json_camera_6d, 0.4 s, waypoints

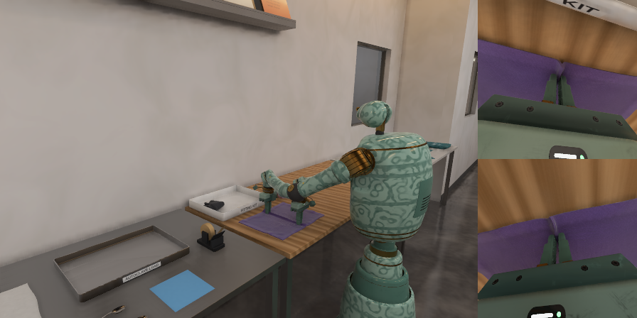R 324 339 1616, 0 98 22, -68 16 -71, 7. L 171 307 1764, 1 98 22, 69 -17 70, 6. Base. Camera 706, -1 -98 -22
{"right": {"position": [0.324, 0.339, 1.616], "rotation": [0.730, 0.154, -0.666, -0.683, 0.159, -0.713], "gripper": 0.007}, "left": {"position": [0.171, 0.307, 1.764], "rotation": [-0.721, -0.146, 0.678, 0.693, -0.166, 0.702], "gripper": 0.006}, "base": [0.000, 0.000, 0.000]}

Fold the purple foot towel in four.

{"right": {"position": [0.324, 0.301, 1.608], "rotation": [0.731, 0.148, -0.666, -0.683, 0.167, -0.711], "gripper": 0.001}, "left": {"position": [0.169, 0.271, 1.756], "rotation": [-0.721, -0.144, 0.678, 0.693, -0.164, 0.702], "gripper": 0.007}, "base": [0.000, 0.000, 0.000]}
